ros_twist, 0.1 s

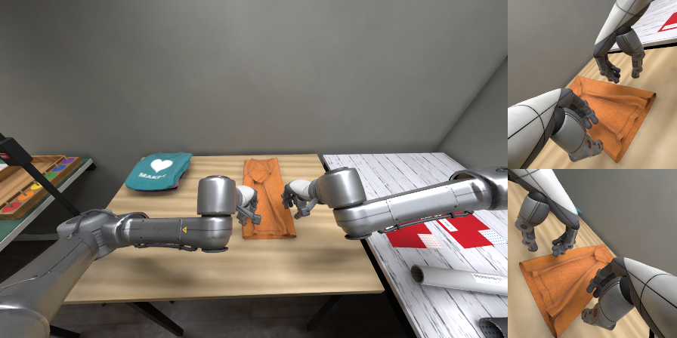R 504 -139 74, 1 0 -100, 92 40 1, 29, tips 15 28 135, 25 73 135, 6 74 136, -11 74 131. L 487 7 70, 0 0 -100, -92 39 0, 29, tips 15 -28 134, 25 -73 135, 7 -73 135, -11 -74 131. Base. Camera 140 -3 560, 76 -2 -65, -3 -100 0

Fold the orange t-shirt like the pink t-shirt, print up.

right_twist: {linear: {x: -0.037, y: 0.042, z: -0.011}, angular: {x: 0.03, y: 0.03, z: -0.07}}
right_gripper: {position: 0.029}
right_thumb: {thumb_x: 0.000, thumb_y: 0.000, thumb_z: 0.000}
right_index: {index_x: 0.000, index_y: 0.000, index_z: 0.000}
right_middle: {middle_x: 0.000, middle_y: 0.000, middle_z: 0.000}
right_ring: {ring_x: 0.000, ring_y: 0.000, ring_z: 0.000}
left_twist: {linear: {x: 0.000, y: 0.000, z: 0.000}, angular: {x: -0.01, y: 0.00, z: 0.13}}
left_gripper: {position: 0.029}
left_thumb: {thumb_x: 0.000, thumb_y: 0.000, thumb_z: 0.000}
left_index: {index_x: 0.000, index_y: 0.000, index_z: 0.000}
left_middle: {middle_x: 0.000, middle_y: 0.000, middle_z: 0.000}
left_ring: {ring_x: 0.000, ring_y: 0.000, ring_z: 0.000}
cmd_vel: {linear: {x: 0.000, y: 0.000}, angular: {z: 0.00}}
